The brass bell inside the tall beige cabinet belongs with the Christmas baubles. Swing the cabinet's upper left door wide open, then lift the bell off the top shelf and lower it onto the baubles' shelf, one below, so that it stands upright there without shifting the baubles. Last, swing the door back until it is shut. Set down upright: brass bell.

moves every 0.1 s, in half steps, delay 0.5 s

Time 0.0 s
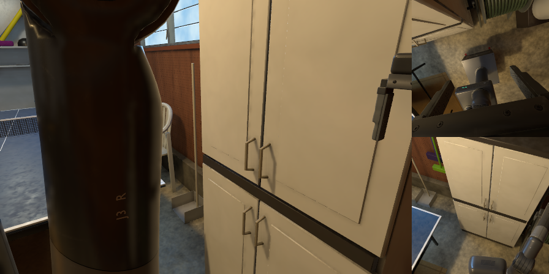C519 R578536330500600499553500415110e483487299

hold
R493504513501504499500
R483512534506508494495
R469520560507512490500
R459528578508518486491
R452532591508520483500
R448532595508518483490
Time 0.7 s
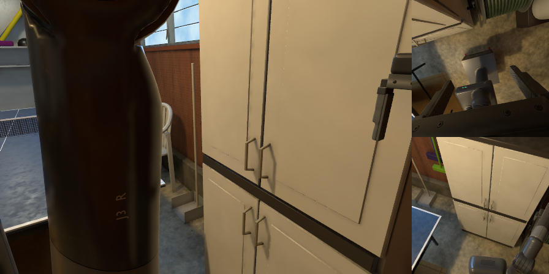C519 R578536330500600499553500415110e483487299

R447532596508514483500
R448534595507514482496
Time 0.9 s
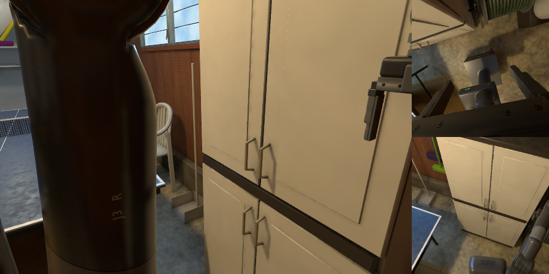C519 R576538334502600502550500413110e481487299

R448532595508512480500
R448532595508508480497
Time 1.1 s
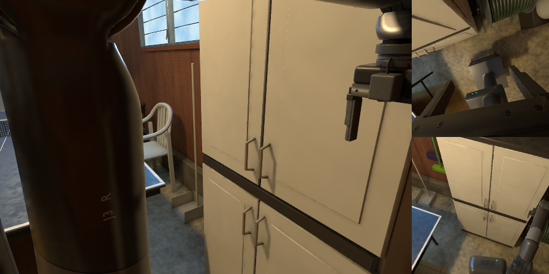C519 R572541343508600504543500410103e477487297

R448532595508506480500
R447532596507504482496
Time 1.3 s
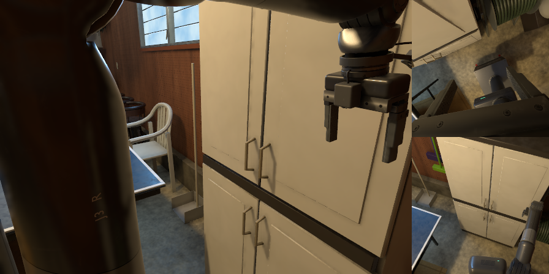C519 R566545353514599506538500407097e473487296

R447530596507502479500
R445530595507500479496
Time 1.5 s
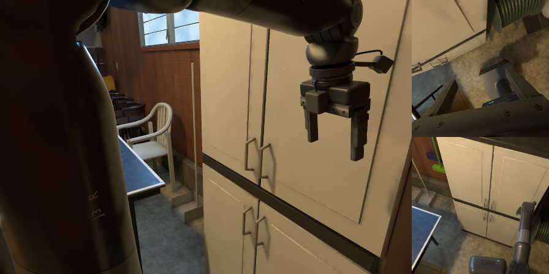C519 R561548363521597507533499406093e470487295

R445528595507498479500
R445528595508494480496
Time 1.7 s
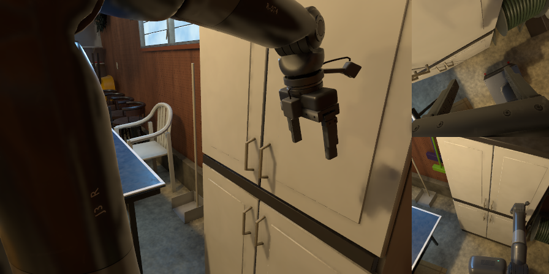C519 R556551372529595509531500405090e469487295

R444528596508492480500
R444528596508490477496
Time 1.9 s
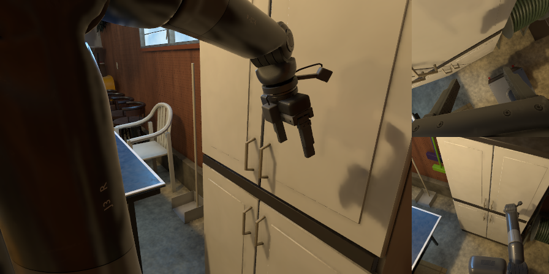C519 R550555382535593511530500404086e469487296

R445528598508486477500
R444526596510484479497
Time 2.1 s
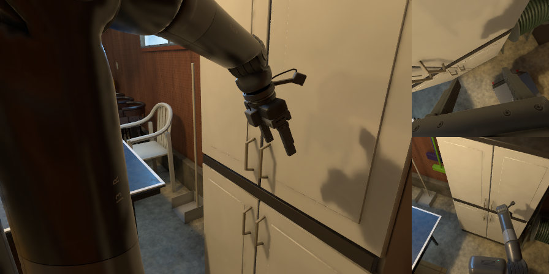C519 R545558392543590513530499405082e470487298

R445524595511482480500
R445522592513482479500
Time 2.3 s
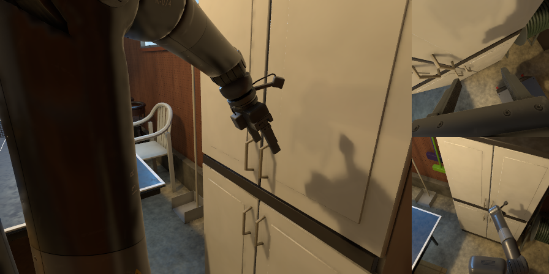C519 R539561402549586516532500405078e473487301

R455520577510482482500
R466514557507486487500
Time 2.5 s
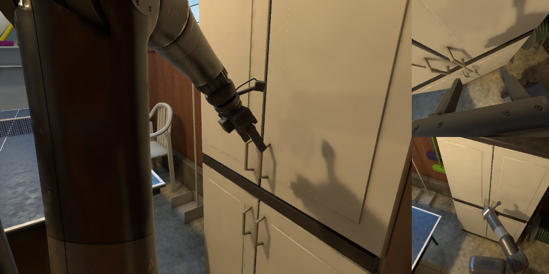C519 R533564412555581520536499407074e477487305

R483506531504492493500
R493502513503496497500
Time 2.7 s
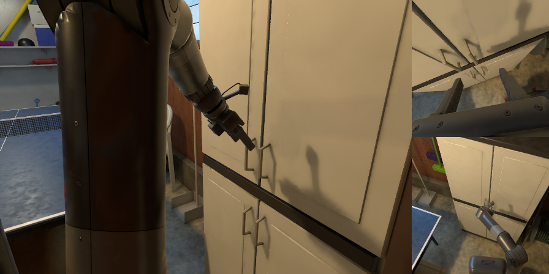C519 R528566422559576526541500409071e481488311

hold
hold
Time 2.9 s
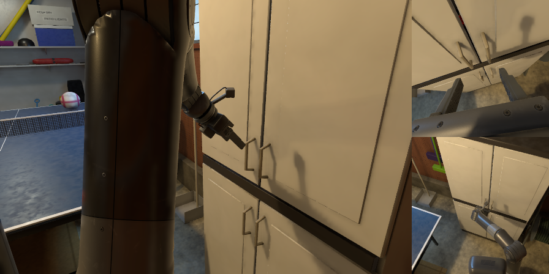C519 R522569432563570533547500412071e485489317

hold
R501502501500500500490
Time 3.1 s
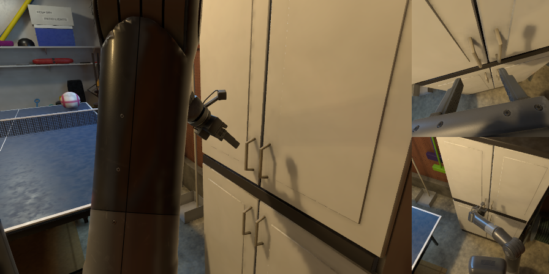C519 R519570437564567537551500414071e487490322

R514514508
R530530518500500500478
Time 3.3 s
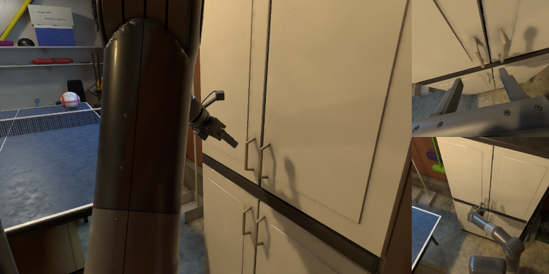C519 R519570437564567538552500414071e487491323

R544544527
R548550531500500500468
R551552531
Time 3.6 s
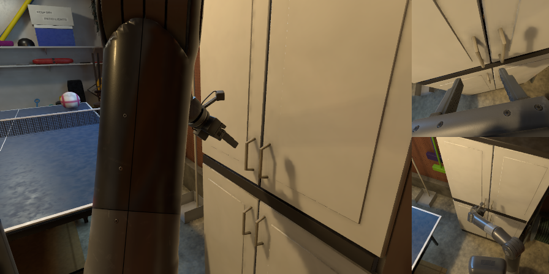C519 R519570437564567539552500414071e487491323

R547548530500500500483
R541540524
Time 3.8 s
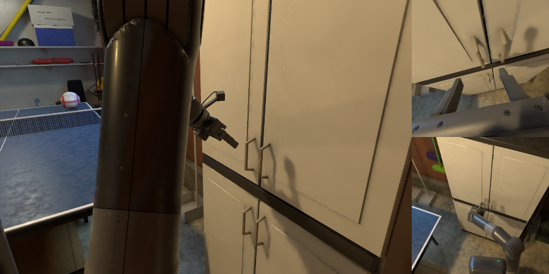C519 R520571438564566539552500414071e488491324

R531532520500498500497
R527526515
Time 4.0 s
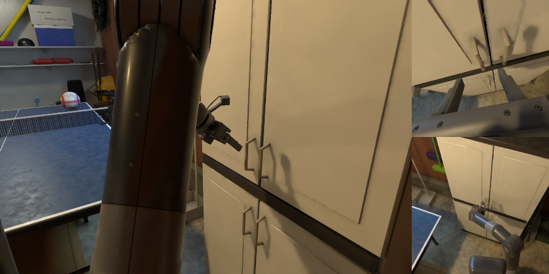C519 R524576441564567538552500414063e491492327

R521520513
R511512508
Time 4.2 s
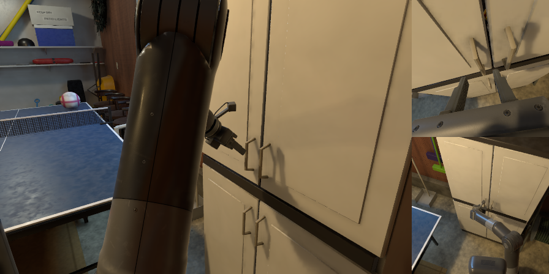C519 R529581444564567538551500414045e495495332

hold
R500500500
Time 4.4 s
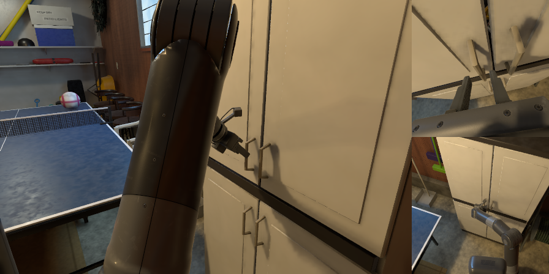C519 R533586447564567538551500414037e498497336

R501500499500502500466
hold
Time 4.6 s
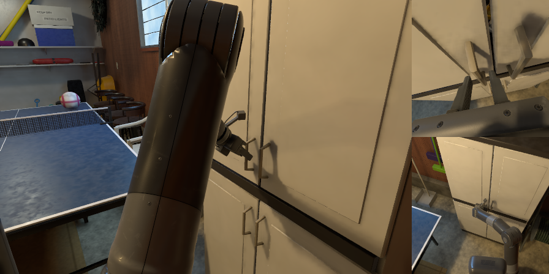C519 R536588448564567539552500415034e500498338

R500500500500500500500
hold
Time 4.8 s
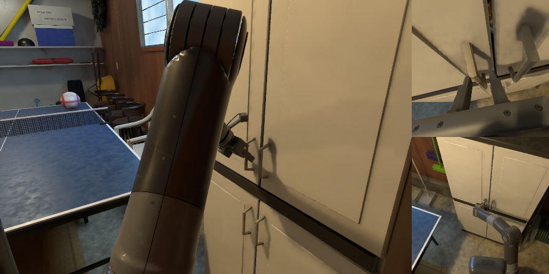C519 R538590449564567539552500415034e501499340

hold
hold
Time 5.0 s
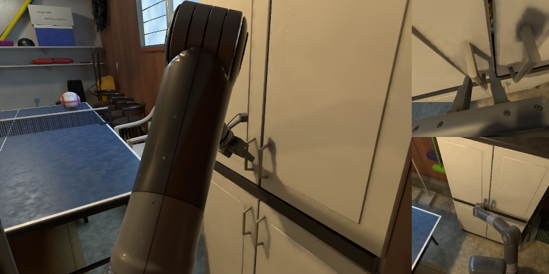C519 R538590449564567538552500414034e501499340

hold
hold
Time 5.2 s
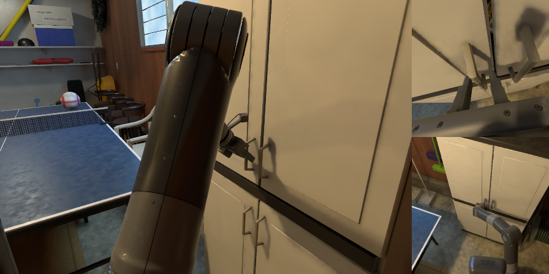C519 R538590449564567538551500414034e501499340

R497498500
R486498494500504500500
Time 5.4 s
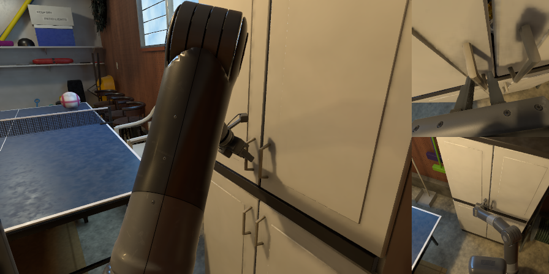C519 R538590449564567538552500414021e501499340

R473498487500508500500
R450500479501514499500
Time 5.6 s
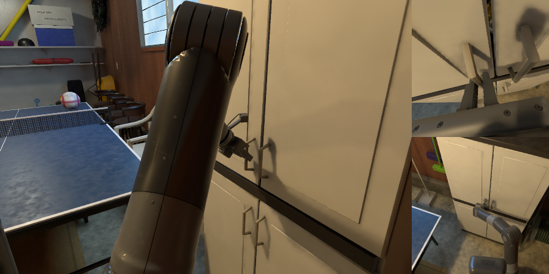C519 R538590449564567538552500414012e501499340

R433500473501518499500
R415500469501520499500
R402500471503520497500
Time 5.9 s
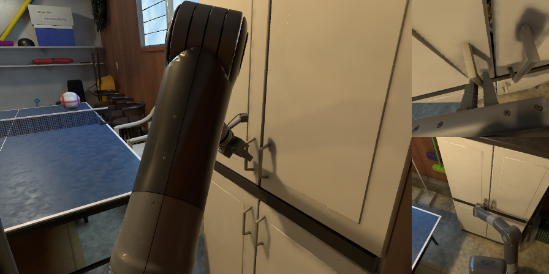C519 R538590449564567538551500414012e501499340

R391500474503518497500e470504519
R388500479503518494500
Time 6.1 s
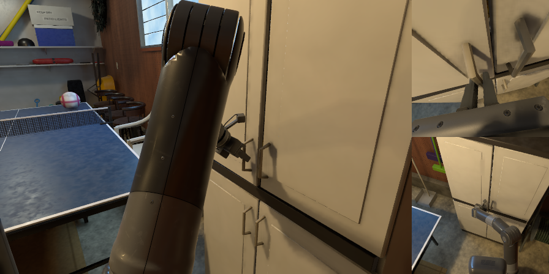C519 R535590447566567535548500412012e500499340

R390500486503516494500
R388500493503512494500
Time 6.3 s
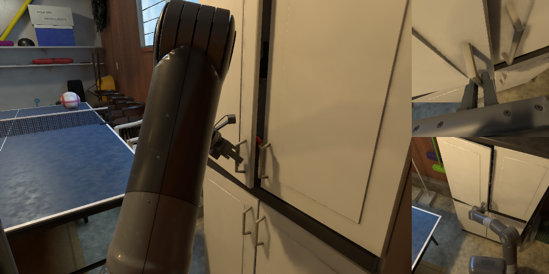C519 R527590444569566531541499409012e497499340

R388500502503508494500
R388500508503506492500
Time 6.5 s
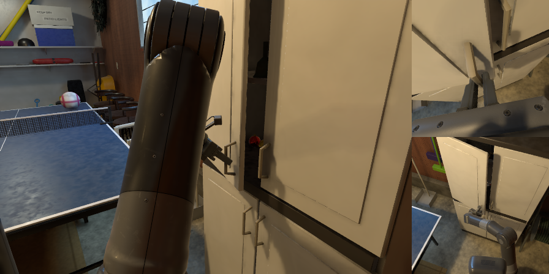C519 R517590441572565525534499406012e493498342

R388500516504504490500
R388500522504502490500
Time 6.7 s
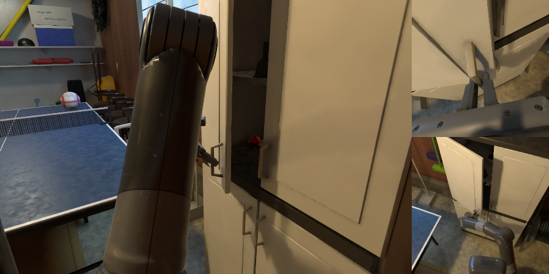C519 R506590439574563521528499404012e491499345

R390500529503500489500
R394498536503498489500e445550558
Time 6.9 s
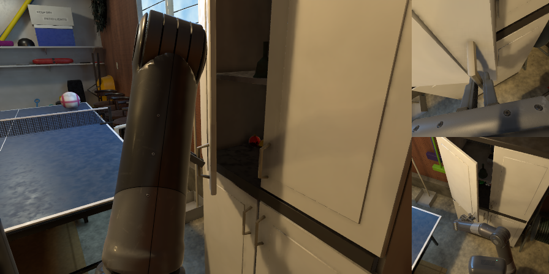C519 R495590439577562518523499403012e487501349

R396498543504494487500e441554557
R397498550504492487500
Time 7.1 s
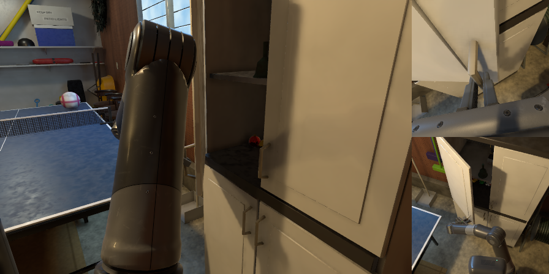C519 R483590440579559516521499402012e482504354

R400498558504490487500
R404498563504488487500e417560539
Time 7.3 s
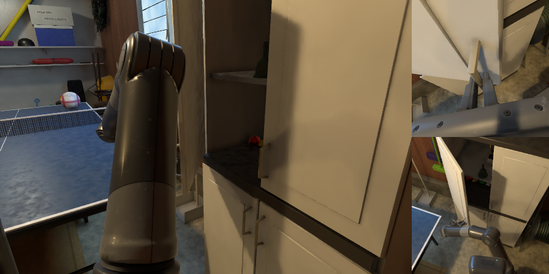C519 R472590443581556516520499402012e477507360

R408498570506486486500e410562529
R413498577506484483500
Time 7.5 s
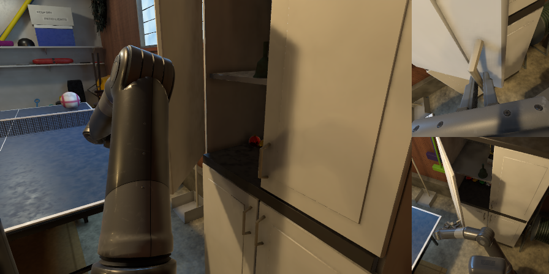C519 R461589447584552517520499402012e471512366

R417498584507480482500
R423498589508478483500
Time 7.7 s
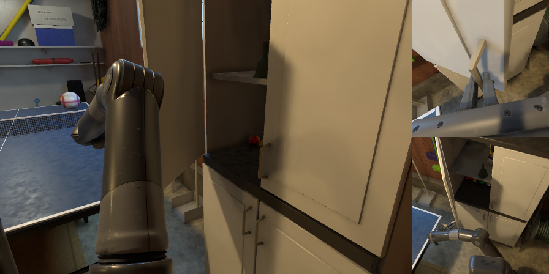C519 R451589452586548519522499402012e465518371

R428498595508476483500
R435498596508476483500
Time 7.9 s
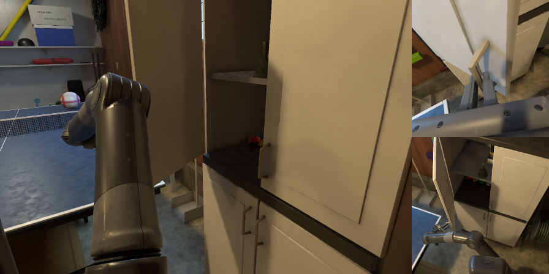C519 R442589458587543523526499403012e457525376

R448498589510476484500
R459498578510478487500
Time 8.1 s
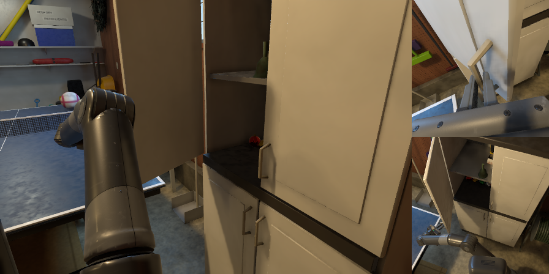C519 R433589466588537528530499405012e447532379

R471498561507482490500
R480498545507486493500
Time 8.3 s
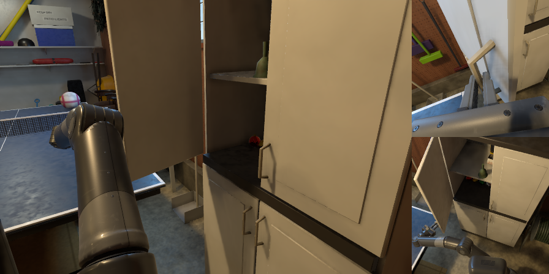C519 R425589476588532535537499407012e439540381

R489498526504490496500
hold
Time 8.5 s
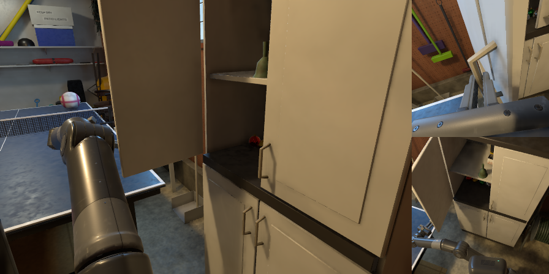C519 R419588485587525542544499410012e432551383

hold
hold
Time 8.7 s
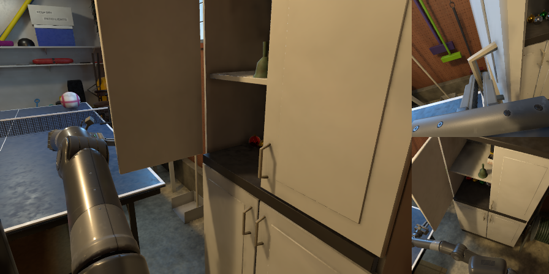C519 R415588492585521549550499413012e427559384

R501500501501498501515
hold
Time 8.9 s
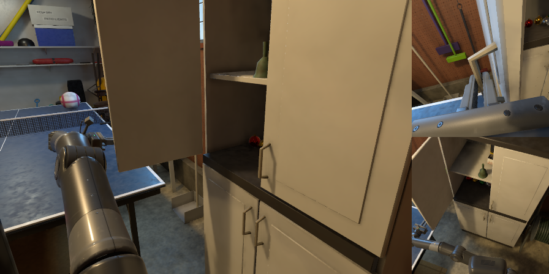C519 R413588496584518552553499415012e424565385

hold
hold
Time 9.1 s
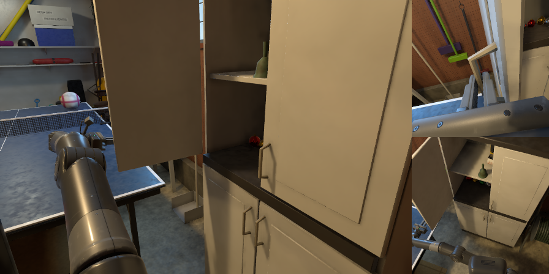C519 R413588496583518553554499416012e424566385

hold
hold
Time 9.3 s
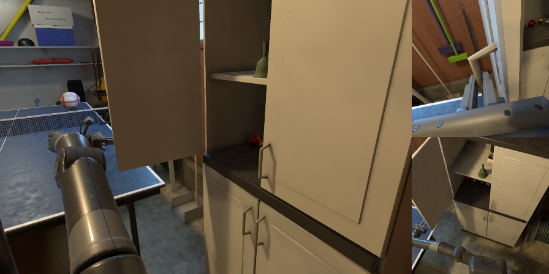C519 R413588496583518553554499416012e424566385

R489496494
R470492482
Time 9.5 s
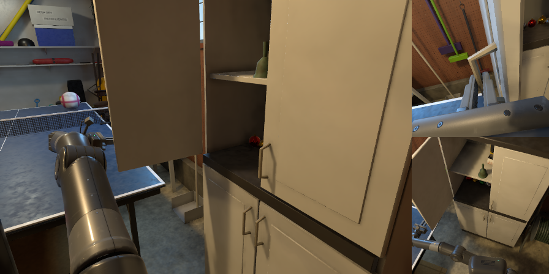C519 R413588496583518553554500416015e424565385

R448488465
R432482452500500500503
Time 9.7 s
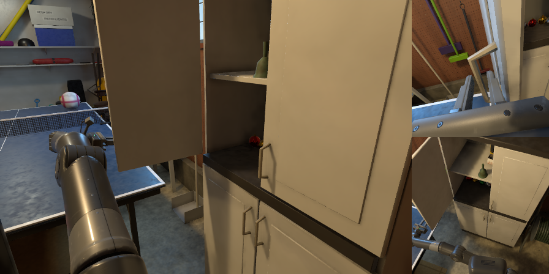C519 R413588497583518554554500416027e424565385

R428468439500500500509
R442450431499500501500e486450472
